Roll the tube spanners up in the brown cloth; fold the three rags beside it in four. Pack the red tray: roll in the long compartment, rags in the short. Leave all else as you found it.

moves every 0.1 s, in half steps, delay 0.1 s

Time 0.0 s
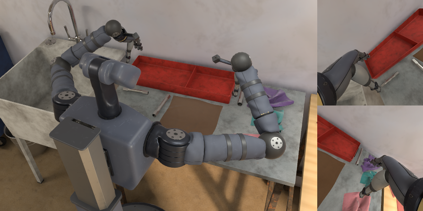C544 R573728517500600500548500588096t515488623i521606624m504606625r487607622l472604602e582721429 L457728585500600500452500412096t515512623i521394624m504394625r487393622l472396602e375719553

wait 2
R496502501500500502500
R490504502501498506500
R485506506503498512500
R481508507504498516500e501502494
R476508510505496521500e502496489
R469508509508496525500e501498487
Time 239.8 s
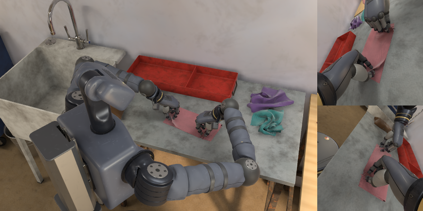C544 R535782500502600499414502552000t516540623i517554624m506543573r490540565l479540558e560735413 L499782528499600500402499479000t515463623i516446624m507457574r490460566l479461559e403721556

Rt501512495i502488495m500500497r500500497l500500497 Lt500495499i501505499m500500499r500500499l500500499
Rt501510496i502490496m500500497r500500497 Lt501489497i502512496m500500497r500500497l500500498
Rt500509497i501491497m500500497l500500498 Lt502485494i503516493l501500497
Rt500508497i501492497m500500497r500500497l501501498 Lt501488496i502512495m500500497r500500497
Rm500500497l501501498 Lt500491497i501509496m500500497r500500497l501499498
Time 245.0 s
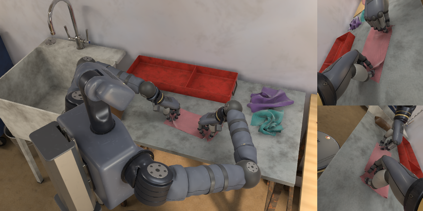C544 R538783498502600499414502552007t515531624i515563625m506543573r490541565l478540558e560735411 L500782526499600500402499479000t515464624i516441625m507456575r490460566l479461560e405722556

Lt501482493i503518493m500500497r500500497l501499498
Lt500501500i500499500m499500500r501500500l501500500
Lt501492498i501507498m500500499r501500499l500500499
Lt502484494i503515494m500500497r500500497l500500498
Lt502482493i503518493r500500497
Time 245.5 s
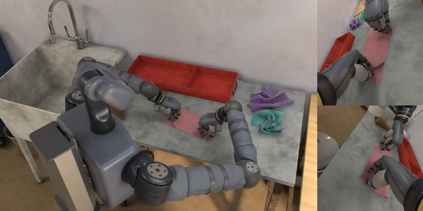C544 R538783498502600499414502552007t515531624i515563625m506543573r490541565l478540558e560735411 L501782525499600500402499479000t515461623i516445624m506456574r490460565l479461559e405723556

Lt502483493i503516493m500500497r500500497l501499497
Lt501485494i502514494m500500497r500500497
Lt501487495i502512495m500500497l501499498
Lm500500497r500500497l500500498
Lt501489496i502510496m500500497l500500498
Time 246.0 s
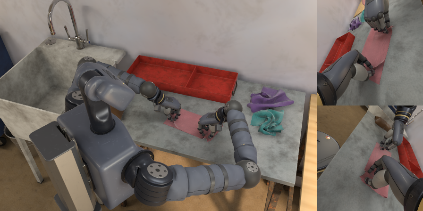C544 R538783498502600499414502552007t515531624i515564625m506543573r490541565l478540558e560735411 L501782525499600500402499479000t515461623i516445625m506456567r490460560l479460554e405723556

Lt501490497m500500497r500499497l500500498
L500502500i502509497m500500497l500499498
L500502500501500498500t500491497i501509497
L498504500i501508497m500499498r499499499l500499499
L498504500500500498500t500492497l500499499
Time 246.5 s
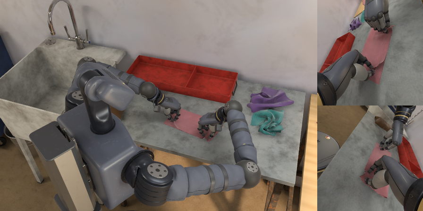C544 R538783498502600499414502552007t515531624i515564625m506543573r490541565l478540558e560735411 L501783525500600500402500479000t515461624i516445625m507456564r490459557l479459552e405723556

L500502500500500498500t500493498i501507498r499499499
Lr500499499
Li501506498
Lt501494498r500499500
Lt501495499i501504499m500500501l500500501
Lt500496499m500501502r500500502l501501501
Lm500501503l501501502
Lt500497499i500503499m500501503r500501502l501501502
Lt500498499i500502499m500500503r500501502l500501502
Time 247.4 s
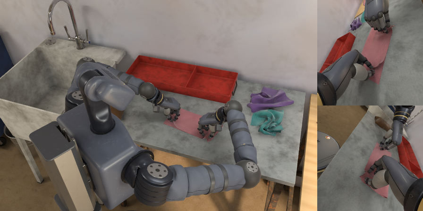C544 R538783498502600499414502552007t515531624i515564625m506543573r490541565l478540558e560735411 L501783525501600500402501479000t515461624i517445625m507456565r490458558l479459552e404723556

hold
L500502500t500499500i500501500m500500502r500500502l500500502
L498504499t500502500i500498500m500499503r500502503l501501503
L496504499t499505500i499495500m500499504r500503504l501502503
L494504499500500500500t500504500i500496500r500502504l501502503
Lt500508501i499493501r500500502l500500502
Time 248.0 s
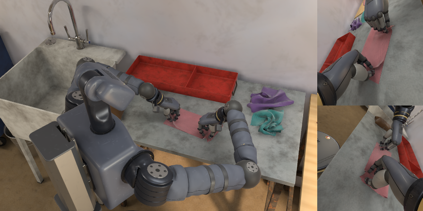C544 R538783498502600499414502552007t515531624i515564625m506543573r490541565l478540558e560735411 L500783525501600500402501479000t515463624i516442625m507455571r490461563l479461557e404723556

L496502499t500508501i499493501m499500502r500499501
L494502499t500510501i499491501r500499501l500499501
Lm500501501r500499502l500500501
L496504501t500509500i499491500m500501501
L496504499t500508500i499492500
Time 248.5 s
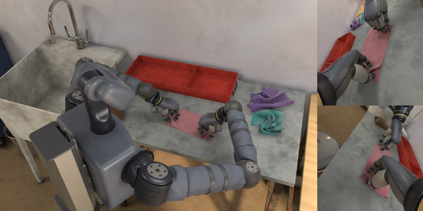C544 R538783498502600499414502552007t515531624i515564625m506543573r490541565l478540558e560735411 L499783525501600500402502479011t515471624i515435625m506455573r490460566l478461559e403723556

L494504499t499510500i499492500m500501501
Lt499510500i499493500
L496504501t499508500
L494502501i499495500
L494502499t500499500i501500500
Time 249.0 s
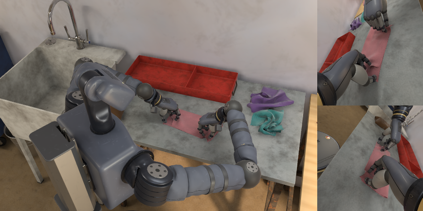C544 R538783498502600499414502552008t515531624i515564625m506543573r490541565l478540558e560735411 L498783525501600500402501479024t515480624i515427625m506456574r490460566l478461559e402723555

L496502499t501490499i501508499m500500499r500500499l501500499
L496502499t501483497i502516497m500500497r500500497l501500497
L496502499t502482497i502517497
Lt501490498i501510498m500500497r500500497
Lt499513503i498487503m500500502r500500502l500500502
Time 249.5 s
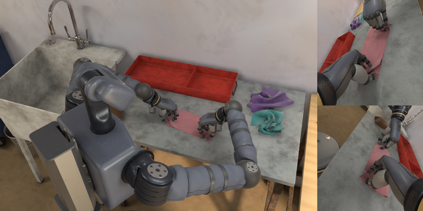C544 R538783498502600499414502552008t515531624i515564625m506543573r490541565l478540558e560735411 L496783524501600500402501479002t516465621i517440622m506457571r490460563l479461557e400723555

Li498482503r500500502l500500502
Li498481503
Lt500507501i499487501m500500501r500500501l500500501
Lt500505500m500500501l500500501
hold
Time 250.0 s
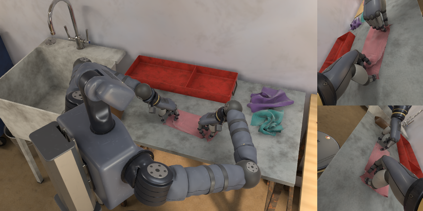C544 R538783498502600499414502552008t515531624i515564625m506543573r490541565l478540558e560735411 L496783524501600500402502479024t515478624i515422626m506457574r490460565l479461559e400723555

Li500498500
Li500499500
Li500501500
Li500502500
L500502500500500500500i500503500
L498496500501500496500i500504500
L494492499502500491500i500504500
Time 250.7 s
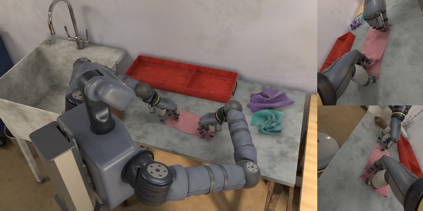C544 R538783498502600499414502552008t515531624i515564625m506543573r490541565l478540558e560735411 L497783524502600501402502479026t515481624i515423626m506457574r490460566l479461559e399723555

L496490499502500491500t500499501
L502494500501500494500
L509498502t500498500i500501500
L513500503
L520500505
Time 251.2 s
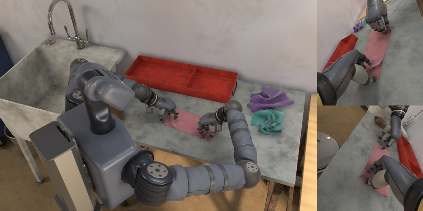C544 R538783498502600499414502552008t515531624i515564625m506543573r490541565l478540558e560735411 L497781525508600501403508479024t515480625i515426626m506457574r490460566l479461559e397723555

L524500506
L528500506
L527500508
L524500506
L520500505
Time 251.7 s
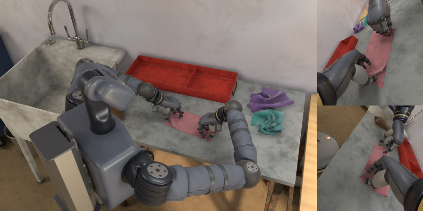C544 R538783498502600499414502552008t515531624i515564625m506543573r490541565l478540558e560735411 L504781526507600501403508479023t515480624i515426626m506457574r490460566l479461559e404724556

L515500503
L509500502
L504504501
L502508500
L500508500
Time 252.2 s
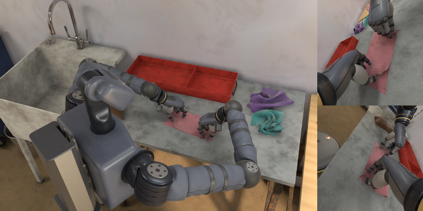C544 R538783498502600499414502552008t515531624i515564625m506543573r490541565l478540558e560735411 L507782527508600501403508479023t515480624i515426626m506457574r490460566l479461559e407725556

hold
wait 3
L498502500
L496502499
L496502499t501501500
L496502499
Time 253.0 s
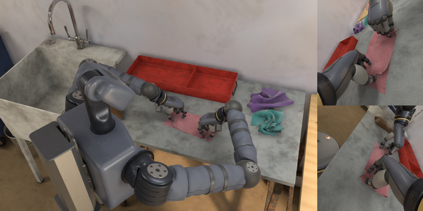C544 R538783498502600499414502552008t515531624i515564625m506543573r490541565l478540558e560735411 L506783527507600501403508479023t515479624i515426626m506457574r490460566l479461559e406725556

L494502499
L494500499
L496500499
L496502499
Lt500502501
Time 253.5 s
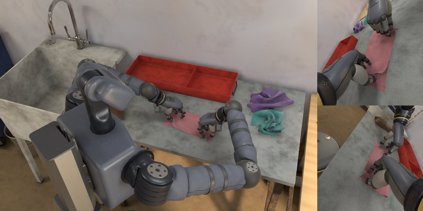C544 R538783498502600499414502552008t515531624i515564625m506543573r490541565l478540558e560735411 L505783527508600501403508479023t516479624i515426626m506457574r490460566l479461559e405725555

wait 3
L500502500t499503500
hold
hold
L498502499t499503500
L496502499
L494502499
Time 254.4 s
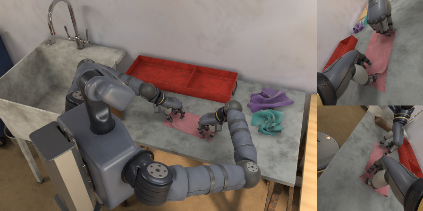C544 R538783498502600499414502552008t515531624i515564625m506543573r490541565l478540558e560735411 L504783526507600501403508479023t515479624i515426626m506457574r490460566l479461559e404725555

L494502499
L494500499
L496500499
L496502499
L494502499
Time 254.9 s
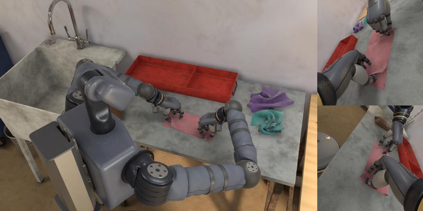C544 R538783498502600499414502552008t515531624i515564625m506543573r490541565l478540558e560735411 L502783526508600501403508479024t515480624i515426626m506457574r490460566l479461559e403725555

L494500499
L494500499
L494502499
L496502499
L495500497
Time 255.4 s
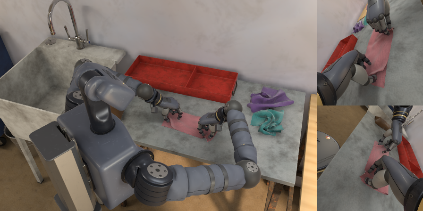C544 R538783498501600499414502552008t515531624i515565625m506543573r490541565l478540558e560735411 L501783526508600502403508479023t515479624i515426626m506457574r490460566l479461559e401725555

L494500499
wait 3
Lt500502501
hold
L500502500
hold
Lt500503500
L500502498t500499500i500502500
L500500498i500503500e502494501
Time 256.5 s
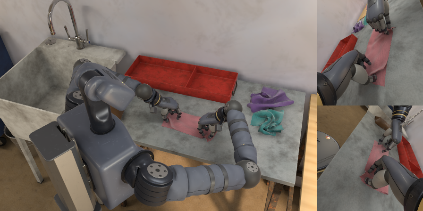C544 R538783498502600499414502552008t515531624i515565625m506543573r490541565l478540558e560735411 L500782526507600501403508479023t515480625i515426626m506457574r490460566l479461559e400724555

L500496498500500502500t500497500i500504500
L498494499499500504500t501494499i501506499m500500499
L497492497t500496500i500504500m499500500
L497492495499500502500t500494499i500506499m500500499
L497494495499500504500t500498500i500502500m500500501
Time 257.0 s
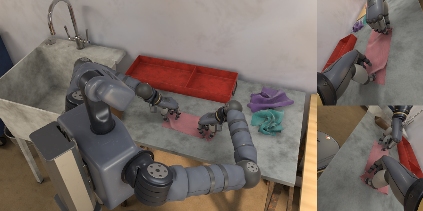C544 R538783498502600499414502552008t515531624i515564625m506543573r490541565l478540558e560735411 L499781525505600501402505479015t515474624i515432625m506457574r490460566l479461559e401723555

L497496495499500504500t500495499i500506499m500499500
L494498493499500504500t501488497i502512497m500500498r500500498l500499498
L494500493499500504500t500497500i500504500m500500501r500500501l500500501
L494502493499500504500t500499501i500501501m500500501r500500501l500500501
L497502495t499502502i499498502
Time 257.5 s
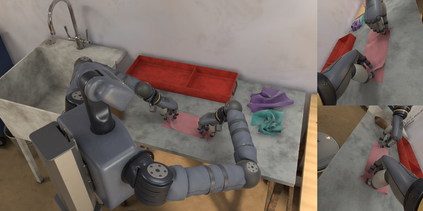C544 R538783498502600499414502552008t515531624i515564625m506543573r490541565l478540558e560735411 L497780523501600500402501479002t516466623i516441624m506457574r490460566l478461559e402722556

L497502497500500502500t500495499i500505499m500500499r500500499l500500499
L500504498t500499500i500501500m499500500r499500500l501500500
L500506500m500500501
L500508502m500500501
L500508502
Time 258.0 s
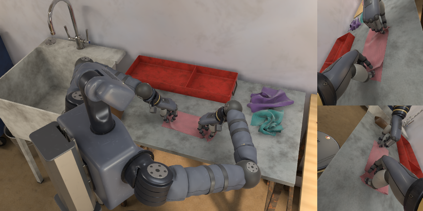C544 R538783498502600499414502552008t515531624i515564625m506543573r490541565l478540558e560735411 L497782522500600500402500479002t515466624i516441625m506457574r490460566l479461560e402723556

hold
Lr501500500
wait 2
Lt500497499i500502499m500500499
Lt501493498i501507498m500500498r500500498l500500498
Lt500498500i500502500m500500499r499500500l500500499
Lt500493498i501507498m500500498r500500498l500500499
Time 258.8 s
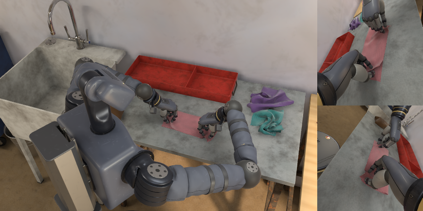C544 R538783498502600499414502552008t515531624i515564625m506543573r490541565l478540558e560735411 L497782523500600500402500479000t515464623i516443624m506456574r491460566l479461559e402723556

Lt500501500i500499500m500500501r500500501l500500501
L502498500t501489496i502510496m500500499r500500499l500500499
Lt502480492i504519491m500500497r500500497l500500497
Lt502478491i504521490l501500497
Lm500500497r500500497l501499497
Lt502481492i504519491m500500497r500500497l501499498
